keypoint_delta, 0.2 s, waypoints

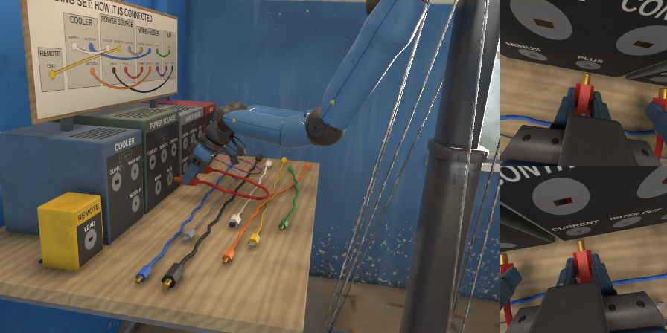R -147 366 1318, -50 86 10, 19 0 98, 29. L -174 366 1181, -51 86 10, 19 0 98, 29. Base. Camera 427, 1 26 97, 100 -5 0

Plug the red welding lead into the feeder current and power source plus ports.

R501499500505501527495501471 L501500500494499471505499527 B500500500
